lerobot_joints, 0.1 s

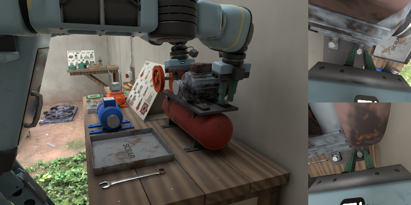R joints 107 9 -96 41 -78 79 -58, 651 -100 194, 0 18 -98, 100 -1 0, 25. L joints 117 17 -113 72 -69 65 -41, 575 75 195, 0 -17 -98, -100 0 -1, 25. Torso joints 466. Base. Camera 185 -695 378, 32 91 -26, 94 -34 -2
{"right_j1.pos": 106.6, "right_j2.pos": 8.9, "right_j3.pos": -95.9, "right_j4.pos": 41.0, "right_j5.pos": -78.1, "right_j6.pos": 78.8, "right_j7.pos": -58.4, "right_grip.pos": 23, "left_j1.pos": 117.4, "left_j2.pos": 17.3, "left_j3.pos": -113.2, "left_j4.pos": 72.4, "left_j5.pos": -68.8, "left_j6.pos": 65.3, "left_j7.pos": -41.4, "left_grip.pos": 23, "t1.pos": 465.6, "forward.pos": 0.0, "left.pos": 0.0, "turn_left.pos": 0.0}

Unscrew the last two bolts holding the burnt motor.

{"right_j1.pos": 107.8, "right_j2.pos": 11.6, "right_j3.pos": -96.0, "right_j4.pos": 47.1, "right_j5.pos": -78.2, "right_j6.pos": 78.7, "right_j7.pos": -53.3, "right_grip.pos": 23, "left_j1.pos": 117.4, "left_j2.pos": 16.3, "left_j3.pos": -112.2, "left_j4.pos": 69.4, "left_j5.pos": -68.0, "left_j6.pos": 67.1, "left_j7.pos": -44.7, "left_grip.pos": 23, "t1.pos": 465.6, "forward.pos": 0.1, "left.pos": 0.0, "turn_left.pos": 0.0}
